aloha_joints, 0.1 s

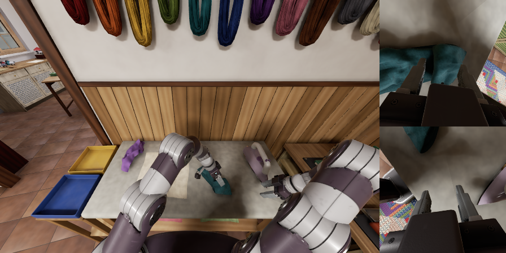R joints 53 34 7 113 -140 -47 31, 348 -383 962, 23 45 -86, 89 -46 -1, 50. L joints -33 51 2 92 -128 -36 102, 427 -169 925, -14 -47 -87, -91 -29 30, 63. Torso joints 737. Base. Camera 51 -3 1627, 77 0 -63, 0 -100 0
[-0.583, 0.894, 0.040, 1.598, -2.240, -0.633, 1.772, 0.67, 0.927, 0.594, 0.128, 1.979, -2.451, -0.814, 0.549, 0.53, 0.737, 0.000, 0.000, 0.000]

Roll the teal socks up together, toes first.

[-0.617, 0.812, 0.064, 1.677, -2.200, -0.518, 1.717, 0.70, 0.927, 0.594, 0.128, 1.980, -2.451, -0.813, 0.549, 0.53, 0.737, 0.000, 0.000, 0.000]
